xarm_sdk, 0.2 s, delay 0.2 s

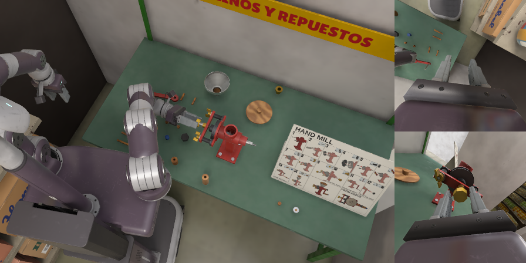R 395 -269 159, -25 -97 0, -71 18 68, 43. L 315 215 383, -1 0 -100, 0 100 0, 42. Base. Camera -230 -439 1515, 39 11 -91, 18 -98 -4
right.set_servo_cartesian([395.0, -268.8, 158.7, 90.3, -47.4, -14.4])
right.set_gripper_position(387)
left.set_servo_cartesian([314.8, 215.0, 382.9, 179.9, -0.5, -180.0])
left.set_gripper_position(381)
base.move(0.0, 0.0, 0.0)

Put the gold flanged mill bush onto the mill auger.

right.set_servo_cartesian([410.9, -235.7, 170.4, 96.2, -48.5, -18.8])
right.set_gripper_position(359)
left.set_servo_cartesian([314.9, 215.3, 382.7, 179.9, -0.5, -180.0])
